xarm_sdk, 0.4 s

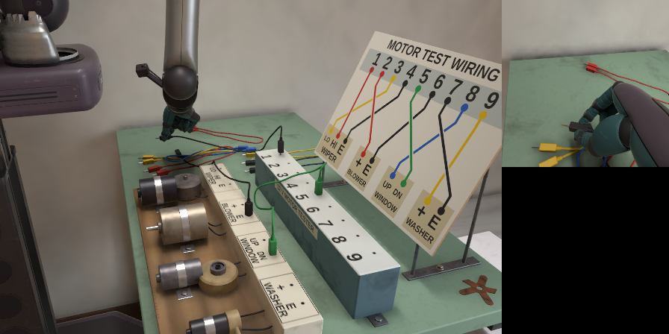R 301 160 66, -36 27 -89, 61 80 0, 0, tips 15 37 124, 16 59 126, 7 45 63, -11 43 56, -22 42 51. Base. Camera 148 -930 489, 30 85 -43, 94 -33 0
arm.set_servo_cartesian([301.4, 160.5, 66.3, 179.9, -26.6, 142.7])
arm.set_gripper_position(0)
arm.move_thumb(15.1, 37.4, 124.2)
arm.move_index(15.5, 58.6, 126.2)
arm.move_middle(6.6, 44.9, 62.8)
arm.move_ring(-10.5, 42.8, 56.2)
arm.move_little(-22.1, 41.8, 51.3)
base.move(0.0, 0.0, 0.0)

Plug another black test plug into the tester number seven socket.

arm.set_servo_cartesian([322.0, 102.5, 159.6, 179.8, -12.0, 149.3])
arm.move_thumb(17.1, 55.5, 118.2)
arm.move_index(19.6, 38.6, 118.2)
arm.move_middle(6.5, 45.0, 63.2)
arm.move_ring(-10.7, 43.0, 55.9)
arm.move_little(-21.8, 41.8, 51.3)
base.move(-0.1, -0.1, 0.0)
